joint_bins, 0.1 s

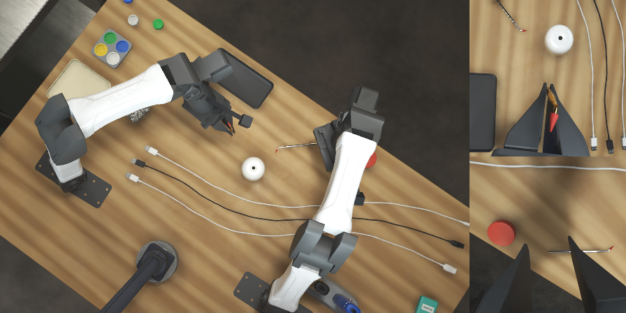R joints 11 33 67 83 91 -37, 426 -258 103, -5 -3 -100, -75 66 1, 50. L joints 30 17 88 66 65 111, 354 7 145, -8 -44 -90, -98 18 0, 5. Camera 184 -101 1281, 11 6 -99, 53 -85 1

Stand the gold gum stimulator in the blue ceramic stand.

132 128 129 126 128 108 170 115 124 132 130 128 121 0
